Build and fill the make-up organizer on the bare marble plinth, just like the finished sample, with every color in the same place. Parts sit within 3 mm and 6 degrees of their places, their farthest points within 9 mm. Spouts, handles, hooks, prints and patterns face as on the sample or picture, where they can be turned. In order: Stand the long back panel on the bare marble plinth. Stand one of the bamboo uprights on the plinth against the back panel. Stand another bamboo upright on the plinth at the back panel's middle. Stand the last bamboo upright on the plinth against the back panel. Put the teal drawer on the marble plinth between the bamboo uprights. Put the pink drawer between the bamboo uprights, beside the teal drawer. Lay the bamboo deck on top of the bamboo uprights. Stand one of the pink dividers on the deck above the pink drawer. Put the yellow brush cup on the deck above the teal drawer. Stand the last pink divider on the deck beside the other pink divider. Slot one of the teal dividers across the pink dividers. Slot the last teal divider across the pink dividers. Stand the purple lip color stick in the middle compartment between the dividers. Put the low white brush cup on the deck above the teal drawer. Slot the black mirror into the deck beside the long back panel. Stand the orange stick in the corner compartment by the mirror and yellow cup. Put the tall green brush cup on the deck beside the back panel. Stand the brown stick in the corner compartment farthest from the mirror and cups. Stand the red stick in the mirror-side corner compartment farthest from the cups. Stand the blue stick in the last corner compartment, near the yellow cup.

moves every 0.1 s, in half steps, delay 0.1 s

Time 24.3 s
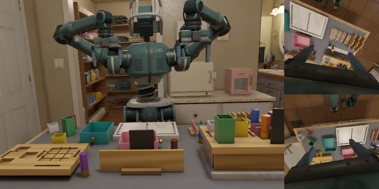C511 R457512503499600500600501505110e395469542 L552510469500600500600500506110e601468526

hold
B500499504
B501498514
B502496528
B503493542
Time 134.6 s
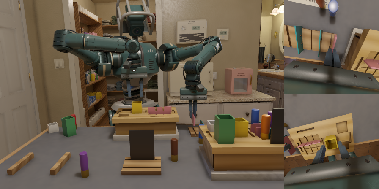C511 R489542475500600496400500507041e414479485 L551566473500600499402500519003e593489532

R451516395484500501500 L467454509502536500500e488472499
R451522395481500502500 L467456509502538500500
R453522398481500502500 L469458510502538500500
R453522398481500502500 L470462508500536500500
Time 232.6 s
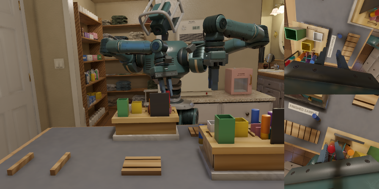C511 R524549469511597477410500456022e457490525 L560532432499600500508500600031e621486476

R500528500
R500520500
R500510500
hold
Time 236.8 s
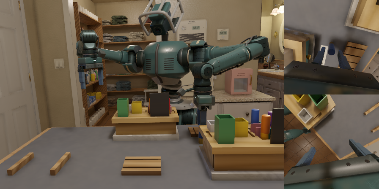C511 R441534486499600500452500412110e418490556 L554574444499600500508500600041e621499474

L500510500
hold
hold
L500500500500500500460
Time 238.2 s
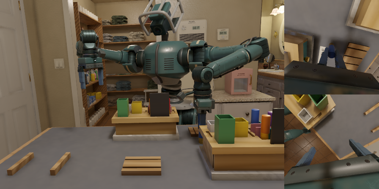C511 R441534485499600500452500412110e418490556 L554572444499600500508500600021e621497474

L473406527e491462501
L459404539
L451408548
L447414550
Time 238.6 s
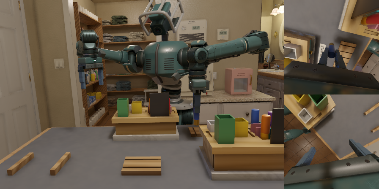C511 R441534486499600500452500412110e418490556 L549555450499600499508501600021e620492474

L447414550
L447416553
L442422557e453450497
L434440562e440450496
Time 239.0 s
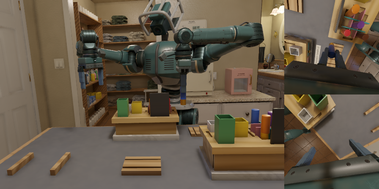C511 R441534485499600500452500412110e418490556 L536535462499600499508501600021e610480473

L426458568e432456495
L422476573e425464495
L420490577501498502500e419470497
L422512573e419480497
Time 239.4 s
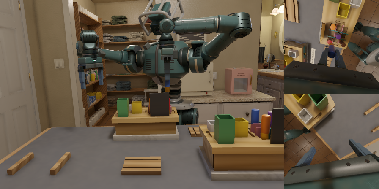C511 R441534485499600500452500412110e418490556 L521527477499600499508501600021e594472472

L431534565
L456558542
L481572518
L497558502
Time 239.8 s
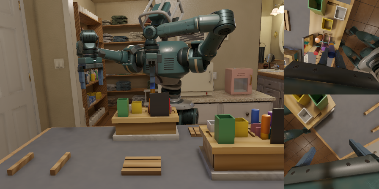C511 R441534486499600500452500412110e418490556 L508535489499600500507500600021e582474470

L500536500
hold
L500504500
hold
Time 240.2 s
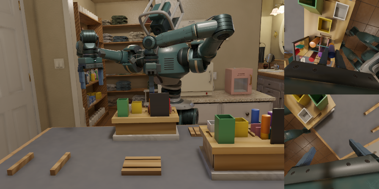C511 R441534486499600500452500412110e418490556 L508542489499600500507500600021e581476470

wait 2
L500502500
L500506500
L501522502
L501536502
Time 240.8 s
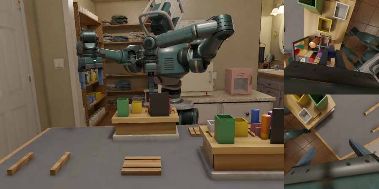C511 R441534486499600500452500412110e418490556 L508544489499600500507500600021e581476469

L500540500
L500538500e495510496
L500530500
L500518500
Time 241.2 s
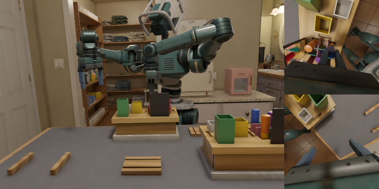C511 R441534486499600500452500412110e418490556 L508552489499600500507500600021e580479468

L500508500
hold
hold
L500502500500500500510
hold
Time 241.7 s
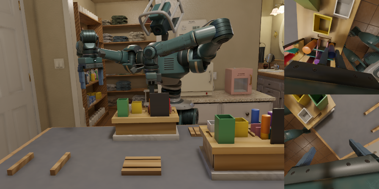C511 R441534486499600500452500412110e418490556 L508553489499600500507500600025e579480468

hold
hold
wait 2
L500466500
L503432498500500500540
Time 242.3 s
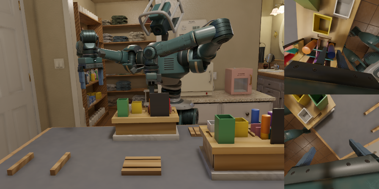C511 R441534485499600500452500412110e418490556 L508553489499600500507500600031e579480468

L517410493500500500540
L535410484500500500540
L562426473500500500540
L585446464500500500540e595494515
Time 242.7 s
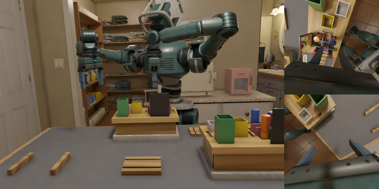C511 R441534486499600500452500412110e418490556 L516533486498600500507500600060e591473471

L596460458502500499540e603504519
L597464457500500497540
L598466454499500498532
L594470457
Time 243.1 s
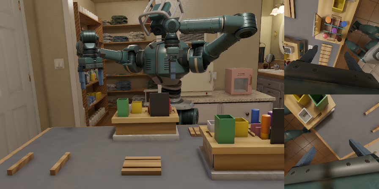C511 R441534486499600500452500412110e418490556 L533525478499600500507500600091e607475474

L582490463
L563508472
L534512483500500497500
hold
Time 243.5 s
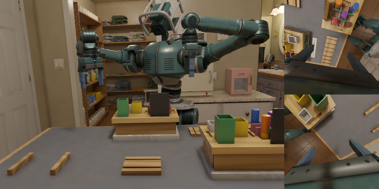C511 R441534486499600500452500412110e418490556 L549524470498600500507500600110e623482479

hold
hold
hold
hold
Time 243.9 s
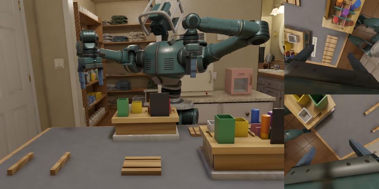C511 R441534486499600500452500412110e418490556 L549524470499600500507500600110e624482479

hold
hold
hold
hold
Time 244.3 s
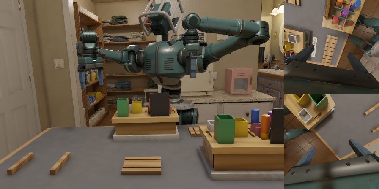C511 R441534486499600500452500412110e418490556 L549524470499600500507500600110e624482479

hold
hold
hold
hold
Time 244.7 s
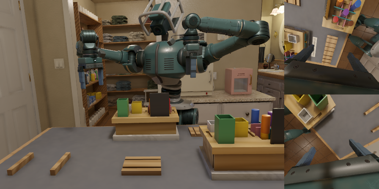C511 R441534486499600500452500412110e418490556 L549524470499600500507500600110e624482479

done
